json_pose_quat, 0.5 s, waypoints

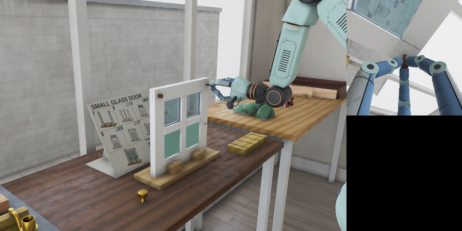R 590 38 305, 97 26 0, 0 0 100, 8, tips 0 -12 146, 11 6 146, -10 6 146. Base. Camera -266 849 525, 78 -56 -28, -58 -81 1
{"arm": {"position": [0.590, 0.038, 0.305], "rotation": [0.430, 0.432, 0.560, 0.561], "gripper": 0.008, "thumb": [0.000, -0.012, 0.146], "index": [0.011, 0.006, 0.146], "middle": [-0.010, 0.006, 0.146]}, "base": [0.000, 0.000, 0.000]}

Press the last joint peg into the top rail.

{"arm": {"position": [0.595, 0.039, 0.305], "rotation": [0.430, 0.435, 0.560, 0.559], "gripper": 0.000, "thumb": [0.000, 0.003, 0.139], "index": [-0.006, -0.004, 0.134], "middle": [0.008, -0.005, 0.134]}, "base": [0.001, 0.000, 0.000]}
